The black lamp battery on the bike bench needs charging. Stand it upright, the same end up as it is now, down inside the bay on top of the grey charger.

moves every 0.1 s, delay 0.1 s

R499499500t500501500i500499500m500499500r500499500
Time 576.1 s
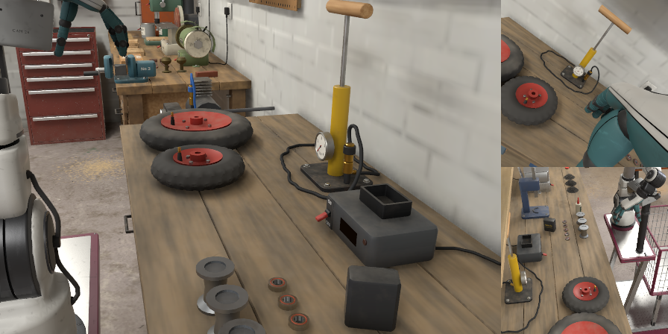C521 R424535499500600500596500527096t515488623i521606624m504606625r487607622e422470397

R505501495500497500500t500512501i500488501m500488500r500488500
R514503488500493500500t500509501i500487501
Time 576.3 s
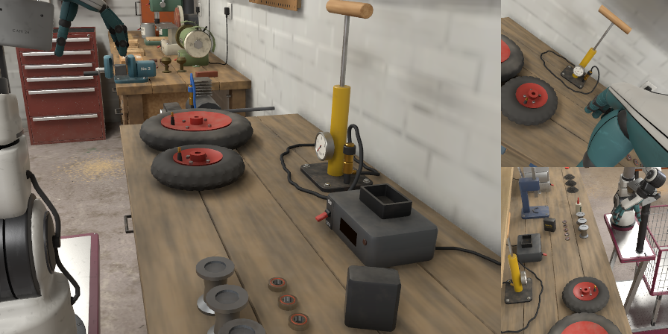C521 R424535499500600500596500528096t515489623i521604625m504605625r487605622e422470397

R524505481500491500500t500507501i500494500m500489500r500490500
R531508477500490500500t500505500i500497500
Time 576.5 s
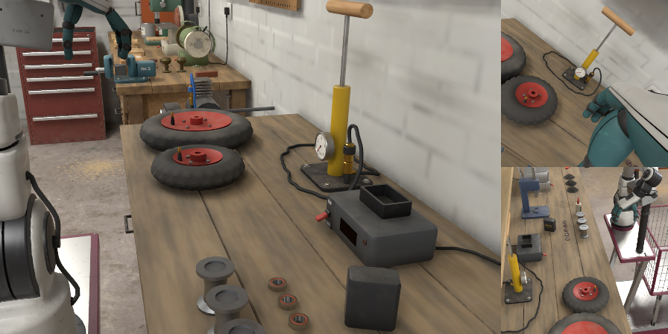C521 R430536494500600500594500535081t515498624i521593625m504594625r488595622e424469389

R536510472500490500500t500507501i500497501m500499500
R541511469500490500500t500519501i500490501m500497500r500499500
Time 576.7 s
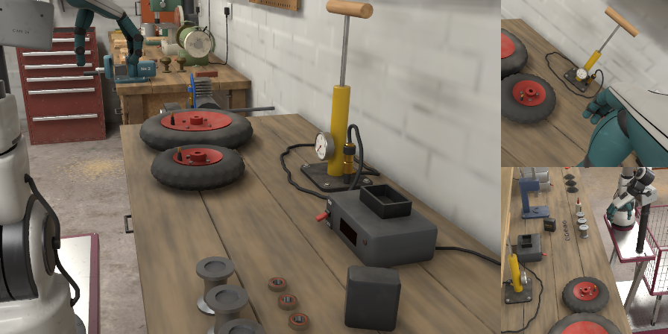C521 R438539488500600500590500543076t515502625i521592626m504592625r488593622e427469381

R542511468500490500500t500505500i500497500m500498500
R543513468500490499500t501511500i500494500m500495500
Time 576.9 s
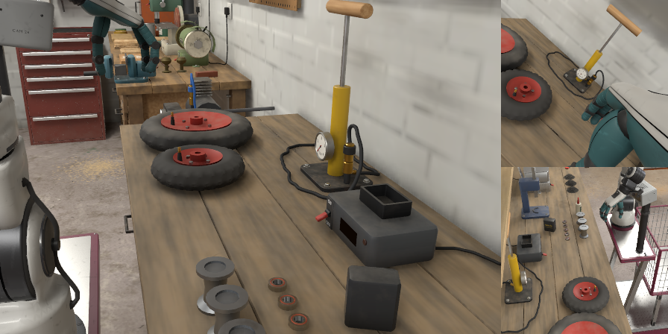C521 R445541483500600500588501548064t515510626i521587626m504591625r488593622e428469377

R543513468501490499500t500490499i500505499m500501500e510504463
R543513468501491500500t500491499e510505465
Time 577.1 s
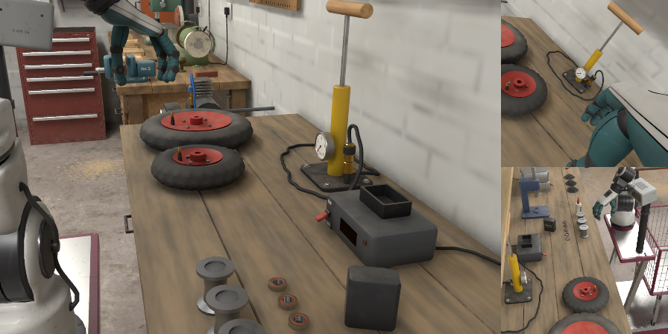C521 R456545475500600500583500556061t515511625i521586626m504589625r488593622e430470364

R543514467500490500500e509506467
R542515469500490500500e508507472
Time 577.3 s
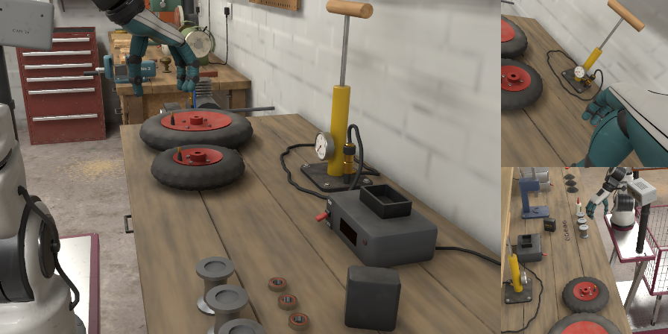C521 R466548468500600500579500562073t515503624i521591625m504591625r488593622e432471357

R543516469500490500500e509507474
R542516469500491499500e511507476
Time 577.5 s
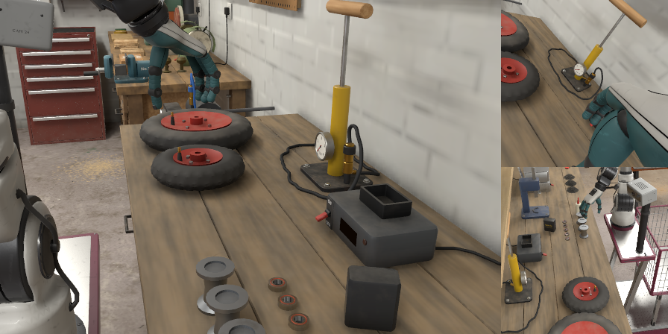C521 R476552461499600500573500568074t515502624i521591625m504591625r488593622e434473351

R541515470500491499500
R541516469500490499500
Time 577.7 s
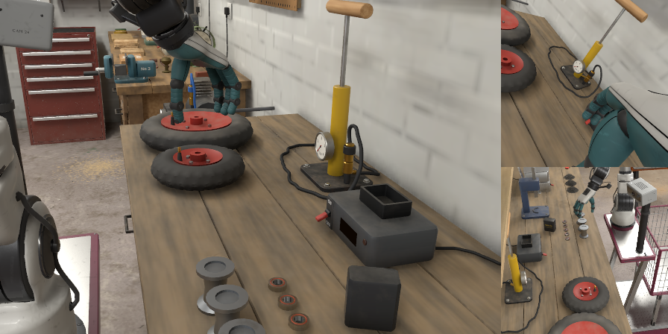C521 R485556454500600500569500573074t515502624i521591625m504591625r488593622e437475346

R542518469500490499500
R542518470500490500500e529514477
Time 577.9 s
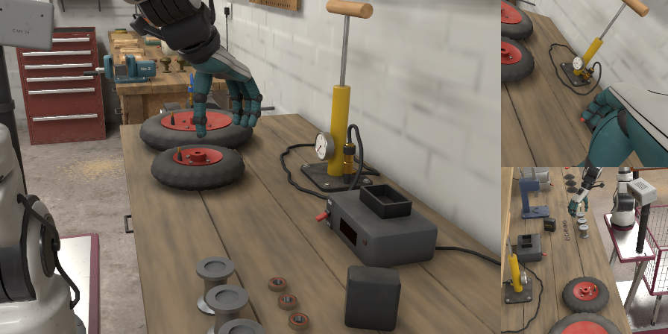C521 R494560447500600501563500578074t515502624i521591625m504591625r488593622e441477342

R541519470500490500500e536519473
R540520470500490499500e539523471
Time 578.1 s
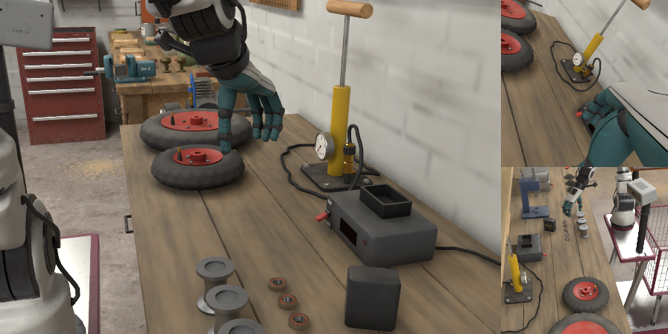C521 R501563442499600501558500581074t515502624i521591625m504591625r488593622e445478339

R540520470499490499500e540528469
R540521471499491499500e541533468
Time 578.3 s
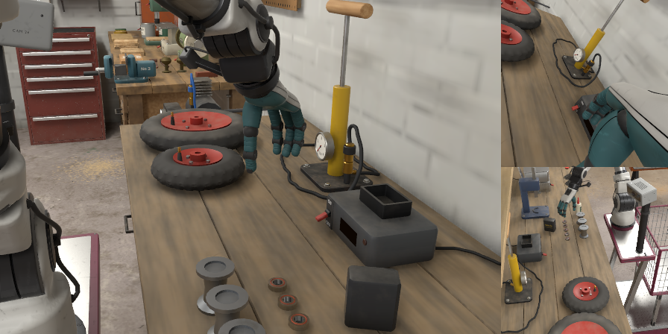C521 R512569434500600500550500587074t515502624i521591625m504591625r488593622e458487329

R540523471500490499500e541539467
R540525471500490500500e540544468
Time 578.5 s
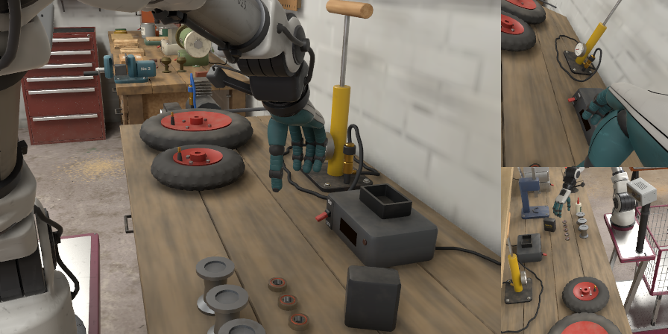C521 R521574427500600501544500590074t515502624i521591625m504591625r488593622e467495321

R539526471500490500500e537547470
R537526473499490499500e533548474
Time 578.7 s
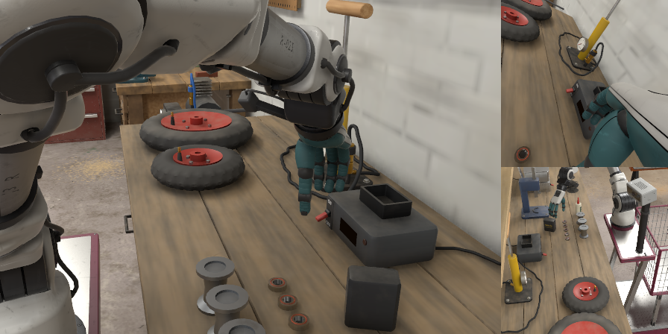C521 R528579423499600501538500592074t515502624i521591625m504591625r488593622e472501318

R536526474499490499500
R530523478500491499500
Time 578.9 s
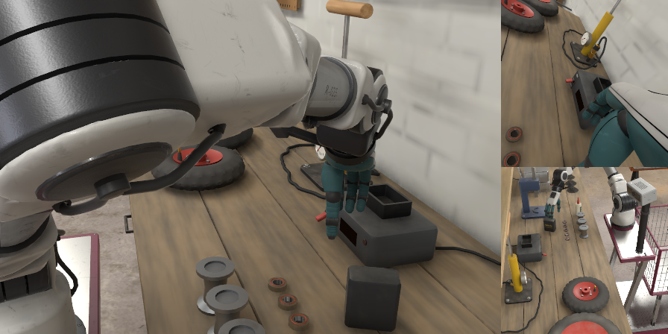C521 R536585416500600500531500595074t515502624i521591625m504591625r488593622e479511312

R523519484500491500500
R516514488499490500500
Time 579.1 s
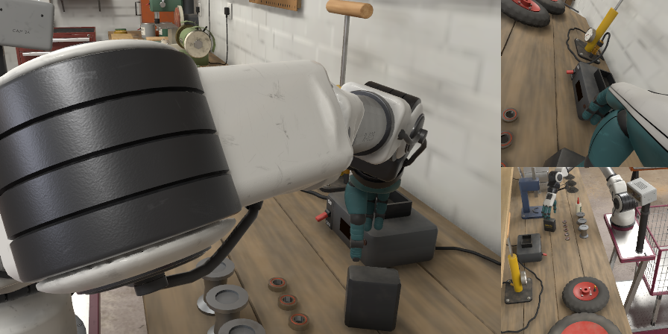C521 R544591411500600501522499597074t515502624i521591625m504591625r488593622e486525306

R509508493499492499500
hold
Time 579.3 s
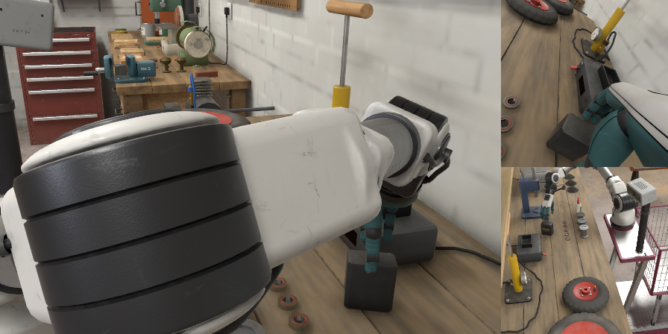C521 R546594409500600500516500599074t515502624i521591625m504591625r488593622e489530305

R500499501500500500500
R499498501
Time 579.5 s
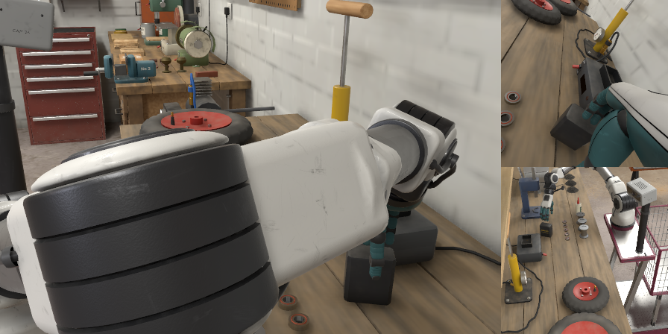C521 R546594409500600500515500599074t515502624i521591625m504591625r488593622e489531305

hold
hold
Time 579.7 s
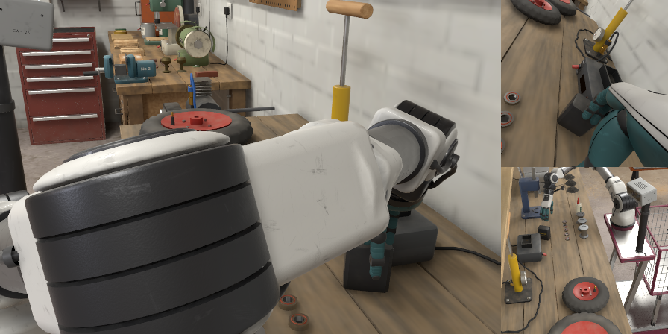C521 R546594409500600500516500599074t515502624i521591625m504591625r488593622e489531305

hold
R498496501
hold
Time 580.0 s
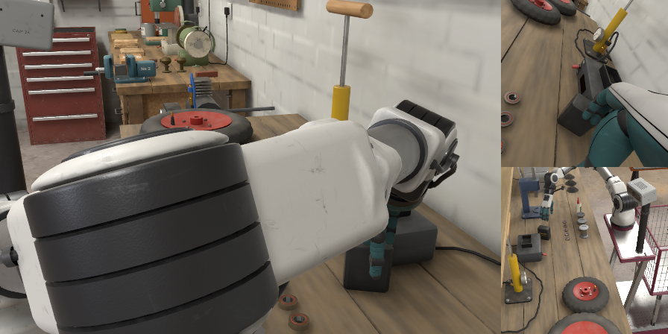C521 R546593409500600500516500599074t515502624i521591625m504591625r488593622e489530305

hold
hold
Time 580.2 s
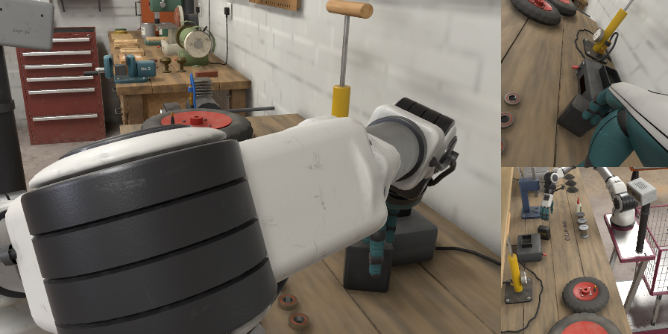C521 R546593409500600500516500599074t515502624i521591625m504591625r488593622e489530305

R500498513t500506500i500494500m500495500r500491500
R502499525r500490500
R503500531t500506500i500494500m500495500r500495500
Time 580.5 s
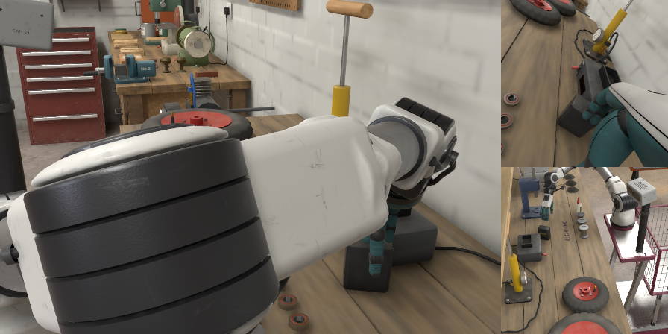C521 R547593413500600500516500599069t515505624i521588625m504589625r488587622e492529309

R503501530t500505500i500496500m500495500r500498500
R503501531500500499500t500506500i500496500m500498500
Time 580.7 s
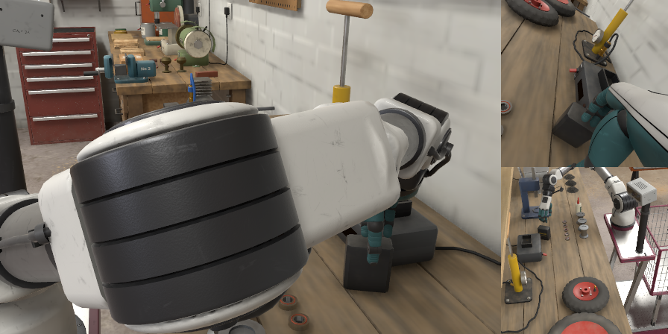C521 R548593419500600500516500599062t515508624i521585625m504586625r488584622e496527314

R502503529t501518498i500490499m500495499
R502503525t500506500i500496500m500497500
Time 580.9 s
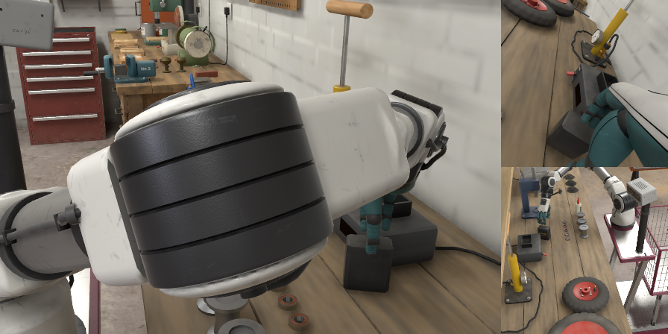C521 R548594424500600500516500599058t515511624i521583625m504584625r488584622e498527316

R501504519t500495500i500502500m500499500
R500502511
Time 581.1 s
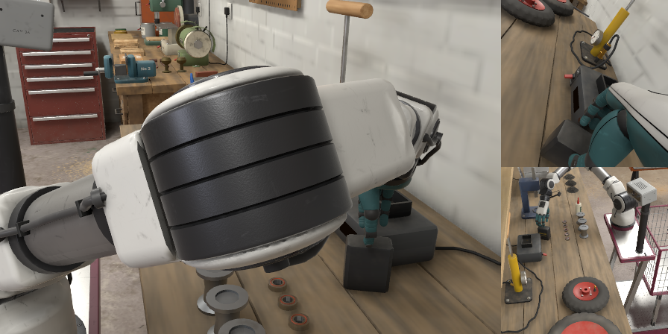C521 R549595430500600500516500599045t516520624i521578625m504581625r488583622e502526322

hold
hold
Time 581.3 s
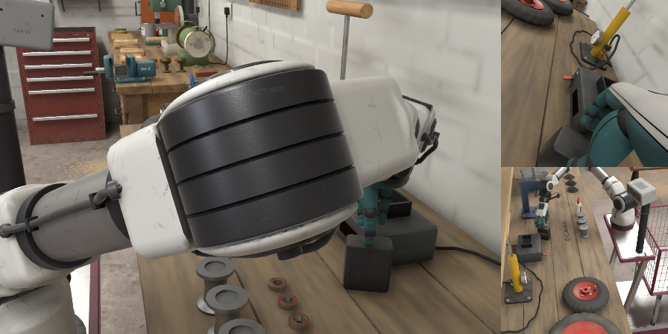C521 R549596432500600500516500599055t515512624i521581625m504582625r488583622e502526323

hold
R499505500
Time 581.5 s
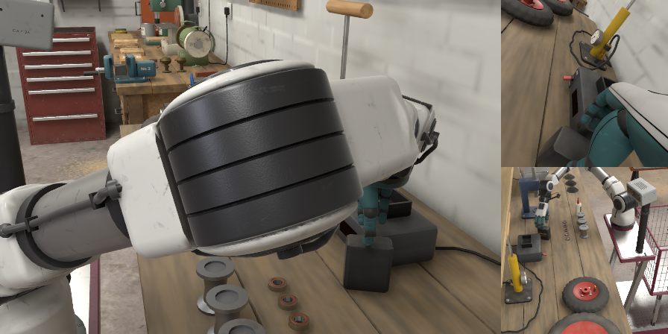C521 R549596432500600500516500599056t515511624i521582625m504582625r488583622e502526323

R500513500e506511498
R499517500500499500500e507513498
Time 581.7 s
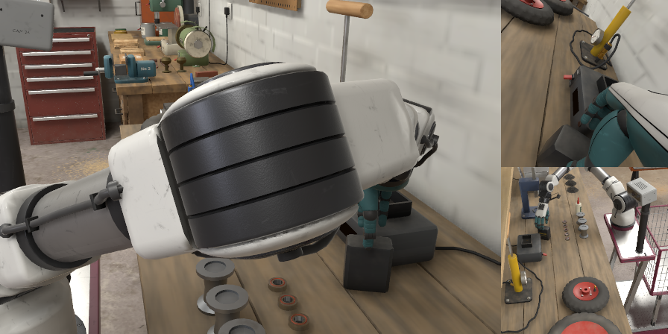C521 R549598432500600500516500599056t515511624i521582625m504582625r488583622e502526323

R499516501
R498513501
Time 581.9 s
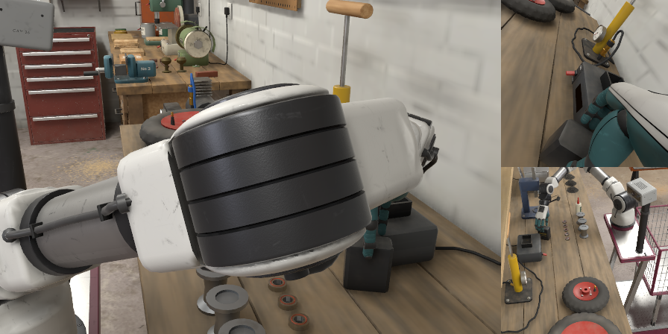C521 R550603432500600500515500599056t515511624i521582625m504582625r488583622e504530322

R498510501
R499506500m500503501
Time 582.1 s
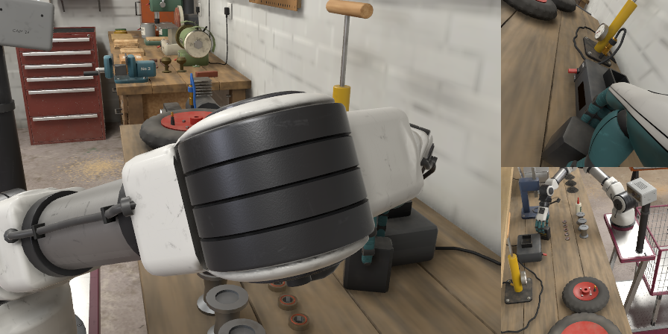C521 R549604432500600500515500599055t515511624i521582625m505579624r488583622e505530322

Rm499504501
hold
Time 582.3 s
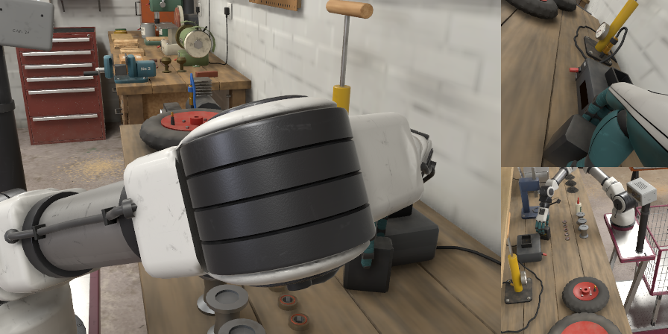C521 R549605432501600501515499599056t515511624i521582625m505581625r488583622e505531322

hold
Rt500506500i500495500m499496500r500495500
hold
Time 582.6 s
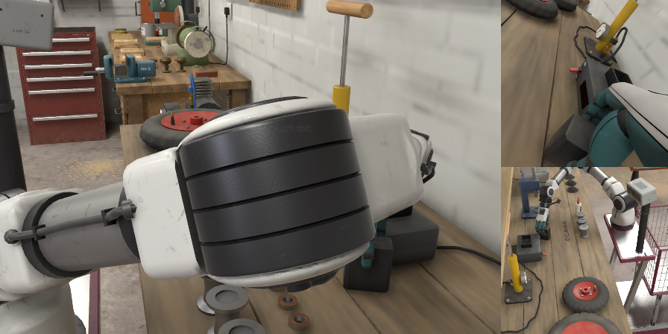C521 R549605432501600501514499599054t515512624i521581625m504581625r488582622e505531322

Ri500495500m500495500r500495500
Rt500504500i500495500m500495500r500495500
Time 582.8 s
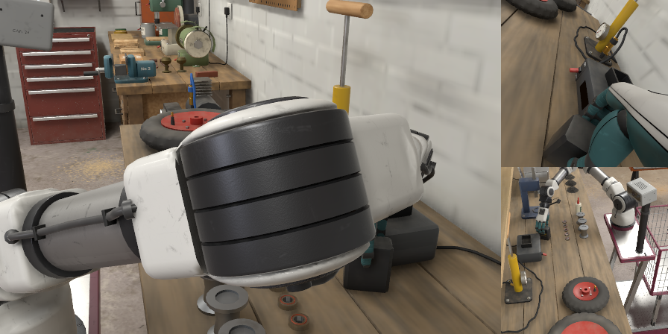C521 R549605432501600501514499599046t515516624i521577625m504578625r488578622e505531322

Rt500504500m500495500r500495500
Ri500499500m499496500r500495500
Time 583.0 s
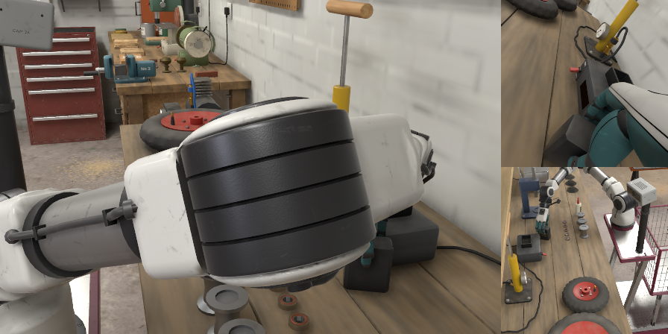C521 R549606432500600500514500599042t515518624i521575625m505575625r488575622e505531322

Rt500506500i500497500m499499500r500495500
Rt501523495i500488498m500495499r500497499
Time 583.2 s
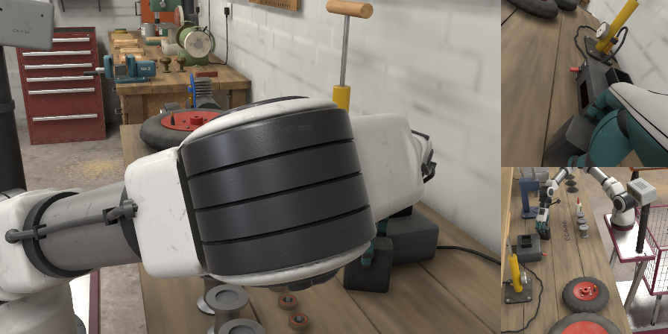C521 R549606432500600500514500599042t516518624i521574625m504574625r487573622e505531322

Rt503539487i499479495m500490497r500494498
R499499501t504543483i499476493m500488496r500493498
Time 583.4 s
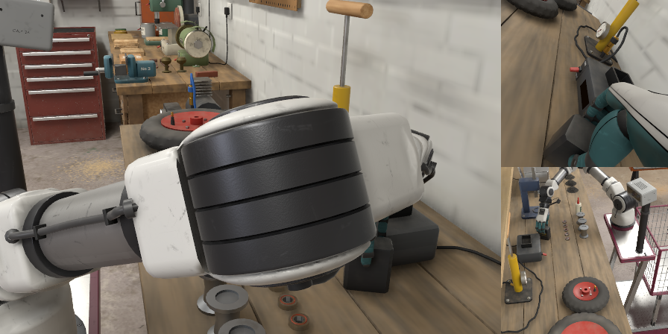C521 R549606432500600500514500599039t516520624i521573625m504574625r487573622e505531322

Rt504543483i499474492m500486496
Rm500486496
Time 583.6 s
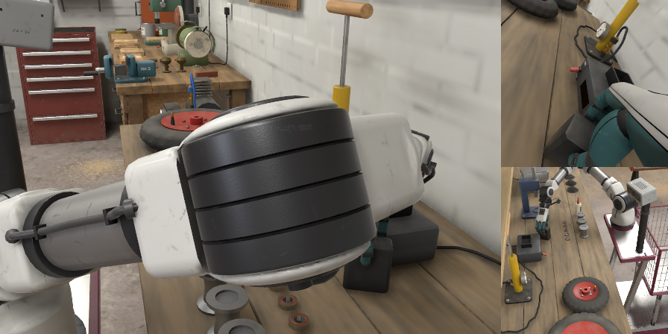C521 R549606432500600500515500599038t516521624i520574625m504573625r487573621e505531322

Ri500473492
Rt503543482r501494499
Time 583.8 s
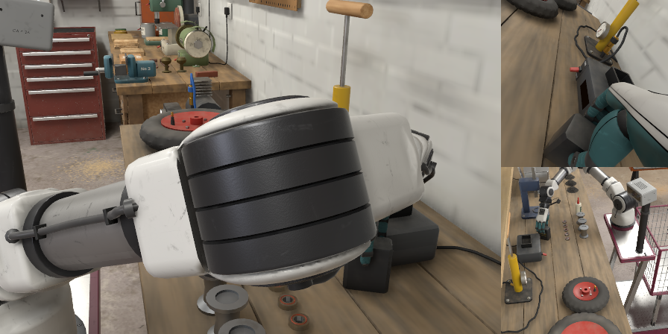C521 R549606432500600500514500599038t517521624i521573625m504573625r487572622e505531323

hold
R499495500
R499488501
R499478501500503500500
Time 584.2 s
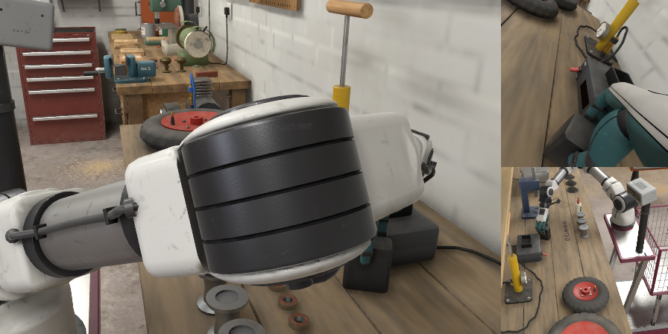C521 R549605432500600500515500599038t517521624i521573625m504573625r487572622e505530322

R499470501500508500500t501540484i499475493m501487496
R499464501500512500500t500533489i499480495m500489497r501495499
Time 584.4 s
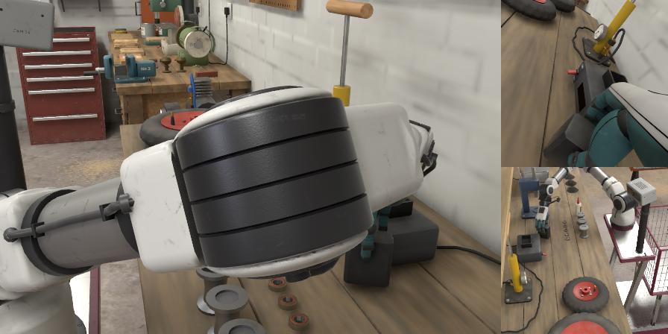C521 R549601432500600500516500599038t517521624i521573625m504573625r487572622e504528323

R498460501500515500500t501537486i500477493m500488496r501494499
R499460502500517500500t501541484i500475492m500487496
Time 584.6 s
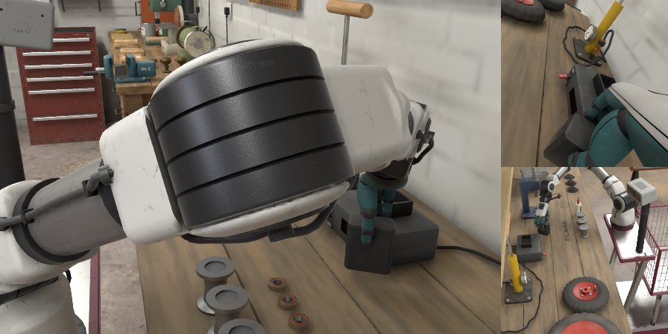C521 R550592432500600500527500596038t516521624i520573625m504573625r487572622e497516325

R500460504500519500500t502543482i500473492m501486496
R503464510500518500500r500493498
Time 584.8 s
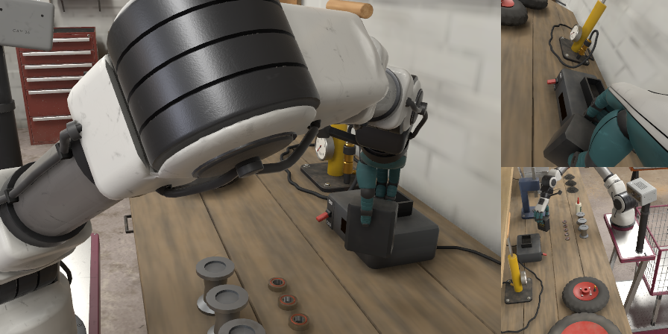C521 R550584432500600500540500592038t516521624i521573625m504573625r488573622e490506329

R506468518500518500500i499474492
R510475526499518499500t501543482
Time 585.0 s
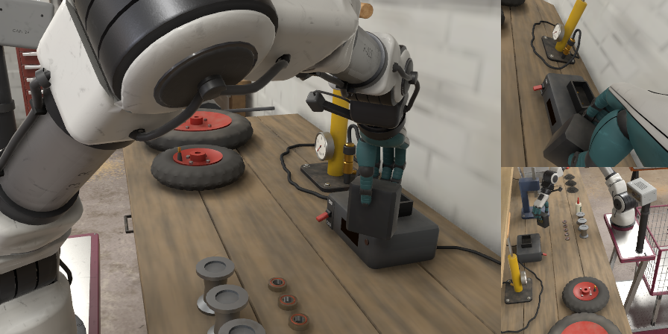C521 R550578434499600500549500587038t516521624i521573625m504573625r488573622e488502332

R512484532499518499500
R512492534500518500500
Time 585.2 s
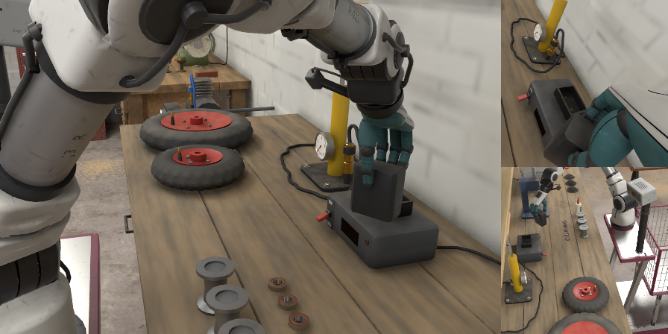C521 R553572441500600500563500577038t516521624i520573625m504573625r487572622e484491347

R513496535500518500500
R514498535500518499500e502490552
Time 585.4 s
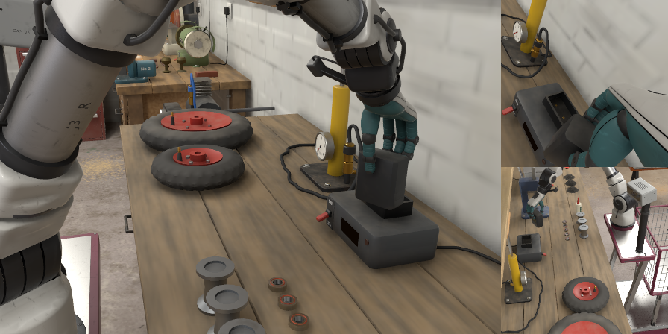C521 R556571448499600500574501568038t516521624i520573625m504573625r487572622e483487359

R513500535500518499500e506496548
R513502535500518499500e513504541
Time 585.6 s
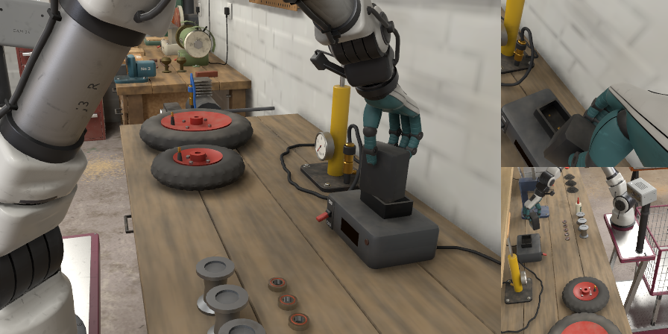C521 R559571454499600500580501560038t516521624i520573625m504573625r487572622e483487364

R513504535499518499500e521512535
R512506531499518499500e524517530
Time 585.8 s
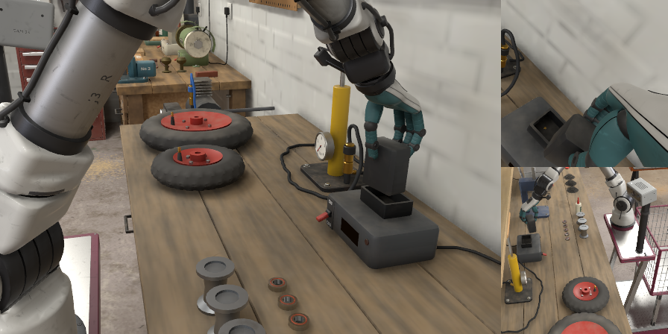C521 R563572463499600500589501546038t516521624i520573625m504573625r487572622e488489376

R509506525500516499500e521516524
R506504516500512499500e515513517
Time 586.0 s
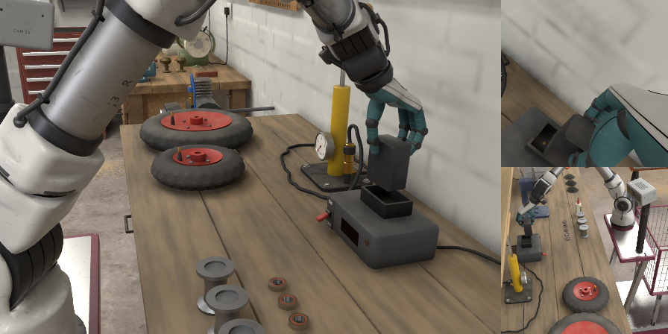C521 R565573468499600500593501537038t516521624i520573625m504573625r487572622e491490379

R502501508
hold
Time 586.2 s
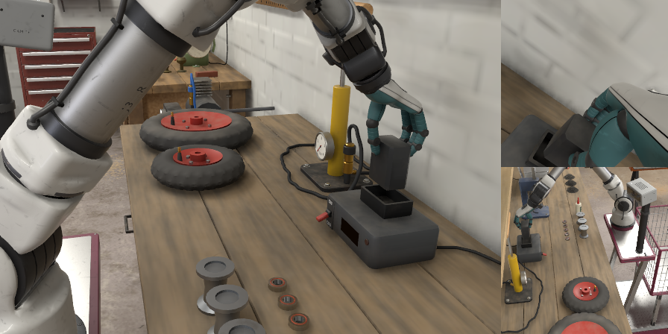C521 R566575472499600500596500527038t516521624i520573625m504573625r487572622e494493383

hold
hold
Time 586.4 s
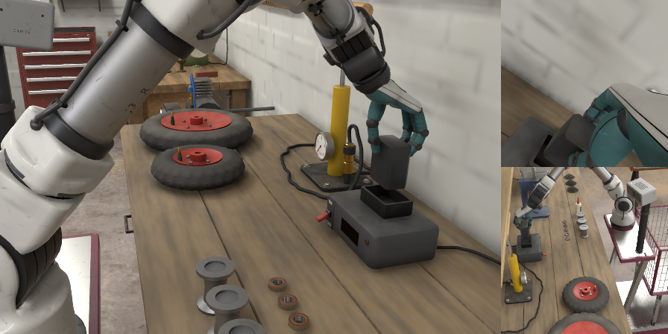C521 R567575472500600500596500527038t516521624i520573625m504573625r487572622e494493383

hold
R499499499
R499499498
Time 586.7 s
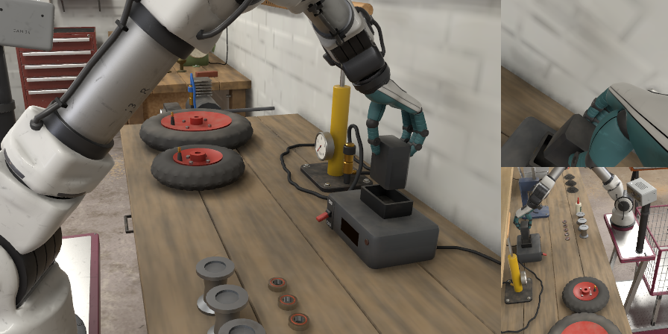C521 R567575472500600500596500527038t516521624i520573625m504573625r487572622e494493383

hold
hold
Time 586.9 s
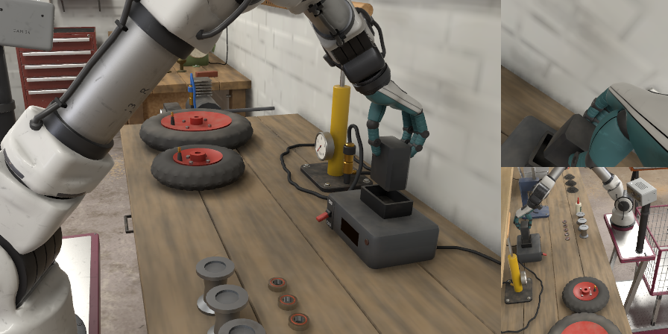C521 R567575472500600500596500527038t516521624i520573625m504573625r487572622e494493383

hold
R499501502500497500500
R499504503500495500500e511509495
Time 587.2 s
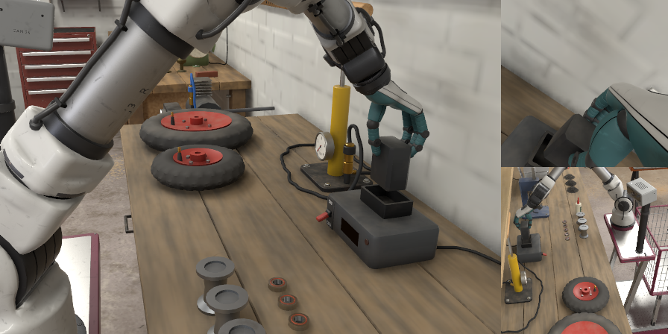C521 R567575472500600500596500527038t516521624i520573625m504573625r487572622e494493383

R499508502500495500500t500543482r501494499e513511493
R499511501500497500500e513511495
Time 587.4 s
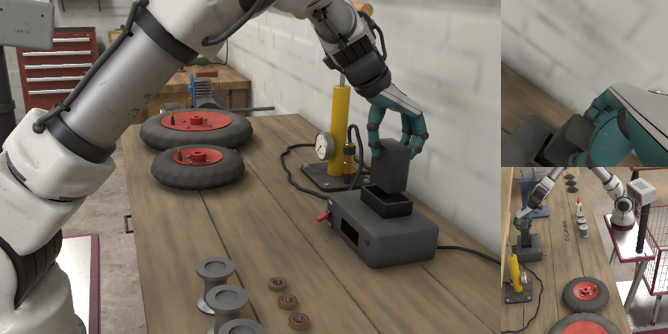C521 R567578472500600500595500532038t515521624i520573625m504573625r487573622e497496381

R499513501e514513495
R499513501500499500500e515515495
